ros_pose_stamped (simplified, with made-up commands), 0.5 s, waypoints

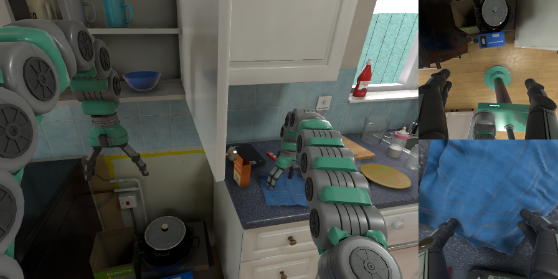R 796 -375 917, 6 4 -100, -47 88 1, 108, tips 0 -63 146, 12 64 147, -12 61 147. L 559 214 1161, 0 0 -100, 0 -100 0, 126, tips 0 75 145, 12 -74 147, -12 -74 147. Camera 41 -6 1521, 89 -6 -46, -7 -100 0
right_pose: {position: {x: 0.7958, y: -0.3748, z: 0.9166}, orientation: {x: -0.241, y: 0.970, z: 0.011, w: 0.033}}
right_gripper: {position: 0.1080}
right_thumb: {thumb_x: 0.0000, thumb_y: -0.0629, thumb_z: 0.1456}
right_index: {index_x: 0.0115, index_y: 0.0635, index_z: 0.1467}
right_middle: {middle_x: -0.0115, middle_y: 0.0608, middle_z: 0.1471}
left_pose: {position: {x: 0.5590, y: 0.2138, z: 1.1615}, orientation: {x: -1.000, y: 0.000, z: 0.000, w: 0.000}}
left_gripper: {position: 0.1261}
left_thumb: {thumb_x: 0.0000, thumb_y: 0.0752, thumb_z: 0.1454}
left_index: {index_x: 0.0115, index_y: -0.0741, index_z: 0.1465}
left_middle: {middle_x: -0.0115, middle_y: -0.0741, middle_z: 0.1465}

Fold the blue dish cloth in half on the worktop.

right_pose: {position: {x: 0.7989, y: -0.3811, z: 0.9161}, orientation: {x: -0.240, y: 0.970, z: 0.004, w: 0.034}}
right_gripper: {position: 0.1257}
right_thumb: {thumb_x: 0.0000, thumb_y: -0.0733, thumb_z: 0.1452}
right_index: {index_x: 0.0115, index_y: 0.0737, index_z: 0.1462}
right_middle: {middle_x: -0.0115, middle_y: 0.0688, middle_z: 0.1466}
left_pose: {position: {x: 0.5589, y: 0.2139, z: 1.1613}, orientation: {x: -1.000, y: 0.000, z: 0.000, w: 0.000}}
